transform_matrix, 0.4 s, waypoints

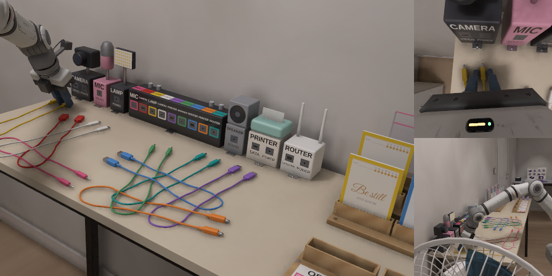R 761 155 15, 45 -8 -89, -17 -99 0, 22. Camera -368 -555 508, 89 21 -41, 27 -96 8
matrix: 0.874 -0.170 0.455 0.761 -0.151 -0.985 -0.078 0.155 0.462 0.000 -0.887 0.015; gripper: 0.022

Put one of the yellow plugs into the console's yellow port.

matrix: 0.874 -0.171 0.454 0.761 -0.152 -0.985 -0.078 0.155 0.461 0.000 -0.887 0.015; gripper: 0.000
